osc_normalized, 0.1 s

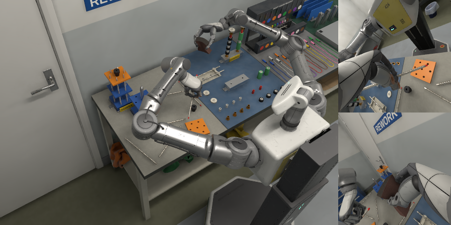R 679 -22 322, -42 73 -54, 86 50 0, 36, tips 13 20 135, 25 73 136, 7 71 136, -11 78 132. L 506 145 181, 11 -14 -98, 74 67 -1, 0, tips 18 -43 123, 19 -59 124, 7 -48 71, -11 -46 63. Base. Camera -315 826 1362, 52 -34 -78, -54 -84 1

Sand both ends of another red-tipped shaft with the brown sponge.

[0.000, 0.000, 0.000, 0.000, 0.000, 0.000, 0.60, 0.000, 0.000, 0.000, 0.000, 0.000, 0.000, 0.000, 0.000, 0.000, 0.000, 0.000, 0.000, 0.124, -0.055, 0.039, -0.032, -0.029, -0.077, 1.00, 0.000, -0.006, -0.006, 0.000, 0.006, -0.006, 0.001, -0.006, -0.010, 0.000, 0.002, -0.006, 0.000, 0.000, 0.000]
